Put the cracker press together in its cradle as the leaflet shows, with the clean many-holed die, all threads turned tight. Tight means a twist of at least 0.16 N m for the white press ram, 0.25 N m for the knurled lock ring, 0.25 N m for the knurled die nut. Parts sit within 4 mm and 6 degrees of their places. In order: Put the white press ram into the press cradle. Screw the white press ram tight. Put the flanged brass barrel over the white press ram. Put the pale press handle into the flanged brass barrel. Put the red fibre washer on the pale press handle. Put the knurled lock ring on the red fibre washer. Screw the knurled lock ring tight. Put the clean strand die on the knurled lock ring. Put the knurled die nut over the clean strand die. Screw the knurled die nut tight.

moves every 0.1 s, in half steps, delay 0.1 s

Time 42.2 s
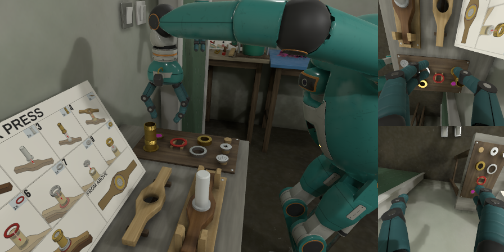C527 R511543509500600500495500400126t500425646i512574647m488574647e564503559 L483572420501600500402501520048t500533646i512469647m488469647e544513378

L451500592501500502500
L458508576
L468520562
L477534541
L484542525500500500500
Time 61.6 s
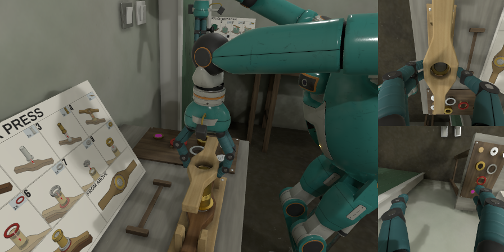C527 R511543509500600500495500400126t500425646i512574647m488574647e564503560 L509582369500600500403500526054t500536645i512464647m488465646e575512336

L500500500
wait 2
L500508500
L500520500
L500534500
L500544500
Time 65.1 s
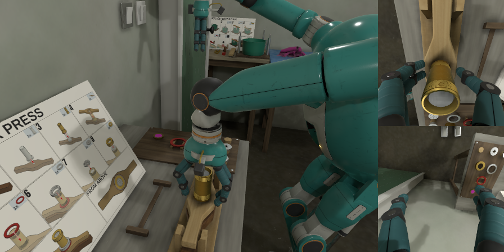C527 R511543509500600500495500400126t500425646i512574647m488574647e563503559 L509599369499600500404499526061t500540645i512461646m488462646e572517337

L500420500500512500500t500502500i500498500m500497500
L500410500499534498500
L499414503499556498500
L496432514497574499500
L494456531497586499500e487486514
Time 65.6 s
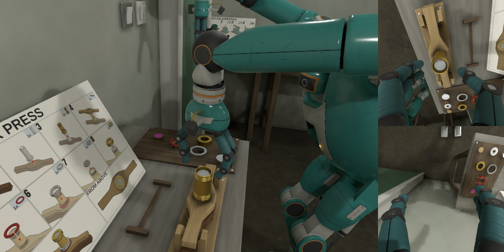C527 R511543509500600500495500400126t500425646i512574647m488574647e563503559 L509578370500600500421500562066t500542646i512459646m488458646e575512336

L486484561499592498500e466494526
L482508586499590498500e452502537
L479522606500590500500e442504547
L477526618500590500500
L475528622500590500500
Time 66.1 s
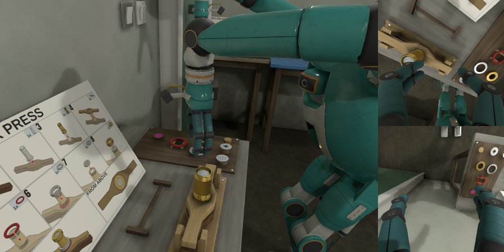C527 R511543509500600500495500400126t500425646i512574647m488574647e563503560 L504579394500600500496500600066t500542646i512459646m488458646e561512348

L476528619500590500500
L478528620501590502500
L477528618501588502500
L477528618500590500500
L479528613500590500500e458524593
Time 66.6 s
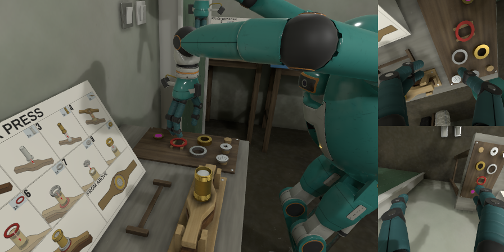C527 R511543508500600500495500400126t500425646i512574647m488574647e563503559 L498586427500600499573500568066t500542646i512459646m488458646e545519371

L481532596501590502500e468524582
L485540580501590502500e478530570
L491550553501586502500
L494548533501580502500
L497542515500560500500
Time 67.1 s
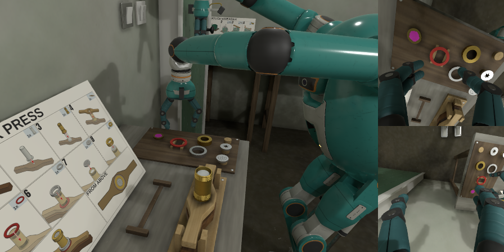C527 R511543509500600500495500400126t500425646i512574647m488574647e564503559 L495598446500600500600500493066t500542646i512459646m488458646e539528388

L498526505501536502500
L500514500501518502500
hold
L500500500
L500500500500500500500
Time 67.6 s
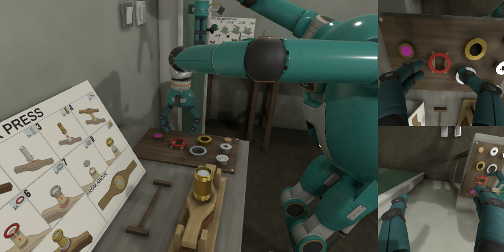C527 R511543509500600500495500400126t500425646i512574647m488574647e564503559 L495602447500600500597500475066t500542646i512459646m488458646e539530389

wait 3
L496512500
L493526499
L496538500
L496540500
L497532499
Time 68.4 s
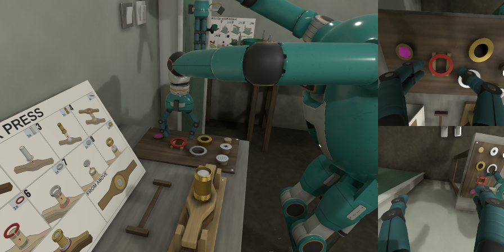C527 R511543509500600500495500400126t500425646i512574647m488574647e564503560 L493608447500600500597500476066t500542646i512459646m488458646e539534390

L500522500
hold
L500504500
hold
hold
Lt500495500i500505500m500505500
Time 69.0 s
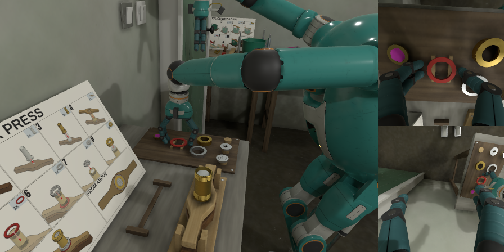C527 R511543509500600500495499400126t500425646i512574647m488574647e564503559 L493612447500600500597500476066t500542646i512459646m488458646e539536390

hold
Lt500495500i500505500m500505500
Lt500495500i500505500m500505500
Lt500495500i500505500m500505500
Lt500495500i500505500m500505500
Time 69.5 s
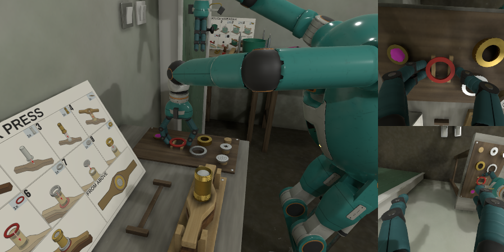C527 R511543509500600500495500400126t500425646i512574647m488574647e564503559 L493612447500600500597500476053t500536646i512466647m488465647e539536390

Lt500499500i500501500m500501500
Lt500495499i500503500m500503500
Lt500491498i500506499m500506499
Lt500489498i500507499m500508499
L500490500
L500476500t500490498i500509499m500509499
L498454501500492500500t500490498
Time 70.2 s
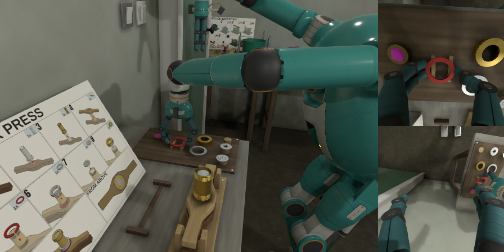C527 R511543509500600500495500400126t500425646i512574647m488574647e564503559 L493610447500600500597500476051t500534645i512466647m488465647e539535390

L500436500501476497500
L501426493501450497500
L505430481500424500500
L513438458500406500500e512450456
L520448429499398498500
